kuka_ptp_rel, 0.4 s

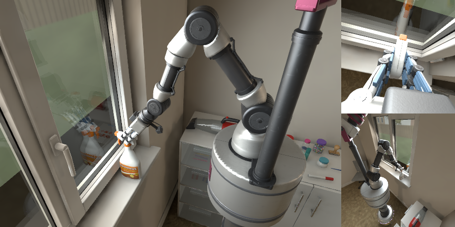R joints -8 32 129 13 -19 -7, 545 52 1238, 61 1 -79, 1 -100 0, 24. Torso joints 373. Camera 83 748 1905, 29 -78 -55, -94 -35 0

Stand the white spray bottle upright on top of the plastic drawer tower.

PTP_REL {A1 -1.12, A2 -8.28, A3 8.66, A4 2.28, A5 -0.27, A6 -1.35}
GRIP(16.1)
